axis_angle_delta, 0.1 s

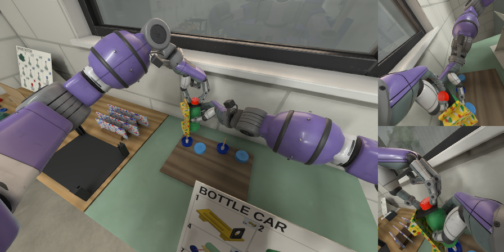R 541 102 210, -7 86 -51, 100 7 -2, 40, tips 15 19 124, 21 75 125, 4 75 125, -12 72 122. L 543 105 283, -2 -3 -100, -36 93 -2, 22, tips 16 -29 124, 24 -66 125, 6 -66 124, -10 -42 56. Base. Camera 132 20 566, 69 18 -71, 25 -97 0

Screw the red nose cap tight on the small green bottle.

right position: -0.1 0.0 0.0; rotation: 0.04 -0.16 0.99 3.0; gripper: 2.6; thumb: 0.0 3.7 -1.3; index: -0.1 -2.0 -0.5; middle: 0.1 -1.3 -0.4; ring: 0.1 -0.7 -0.1
left position: 0.0 0.0 0.1; rotation: 0.00 0.00 -1.00 10.5; gripper: 0.8; thumb: 0.1 -3.0 -1.2; index: -0.2 1.4 -0.5; middle: 0.0 1.4 -0.5; ring: 0.0 -0.1 -0.1
base: 0.0 0.0 0.0
